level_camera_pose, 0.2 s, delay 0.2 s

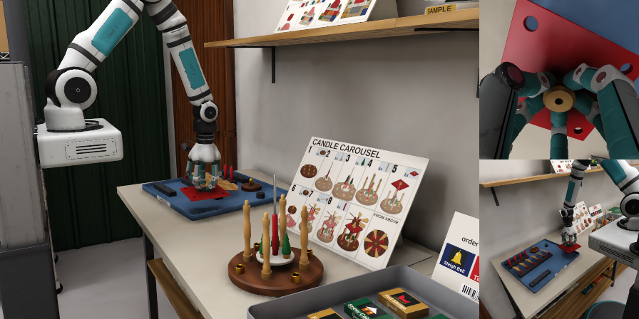R -128 406 1416, -6 100 2, 99 6 -11, 24, tips 0 -19 145, 19 -6 146, 13 16 146, -12 16 146, -19 -6 146. Base. Camera 506, -1 22 98, 100 2 0
R468601604494600502599506489024t500500500i500500500m500500500r500500500l500500500 B500500500

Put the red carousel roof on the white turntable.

R479590580494600501599506490010t500518489i472507481m483478482r518476480l528511480
